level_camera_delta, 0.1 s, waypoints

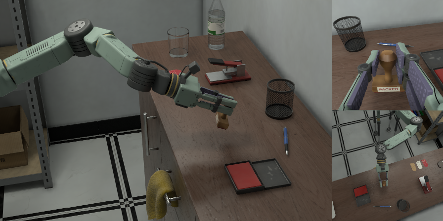R 139 787 1299, 92 38 1, 0 2 -100, 27. Camera 1726, -2 53 85, 100 4 0

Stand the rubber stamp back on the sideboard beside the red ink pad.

R543518445500488469495
